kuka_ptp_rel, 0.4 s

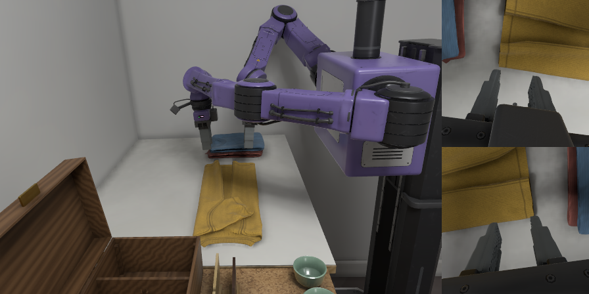R joints 150 48 34 143 87 69 53, 337 -183 902, 7 0 -100, 0 -100 0, 40. L joints 93 -22 87 45 62 110 30, 474 -185 901, -7 0 -100, 1 100 0, 40. Torso joints 687. Base. Camera 364 848 1289, 6 -93 -36, -100 -4 -5

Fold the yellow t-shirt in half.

R: PTP_REL {A1 1.12, A2 0.36, A3 0.48, A4 -0.08, A5 1.12, A6 1.13, A7 -1.14}
L: PTP_REL {A1 0.79, A2 -0.03, A3 0.51, A4 -0.07, A5 -0.13, A6 0.95, A7 -0.47}
SET_torso({t1 -34.3})
